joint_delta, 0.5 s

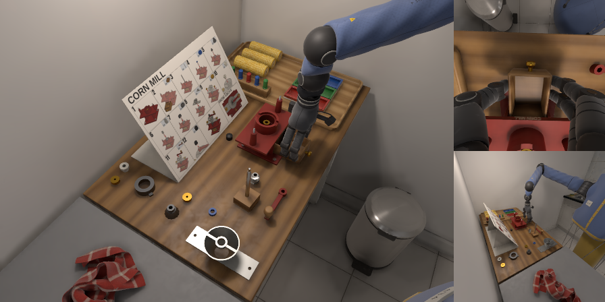R joints 114 49 -124 120 -70 6 48, 651 -303 52, -1 0 -100, -33 95 0, 73, tips 0 -48 176, 15 47 178, -15 47 178. Torso joints 614. Base. Camera 221 301 873, 51 -39 -77, -60 -80 0

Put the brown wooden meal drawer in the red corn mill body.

R499482497472507509473485t500513498i500490499m500489499
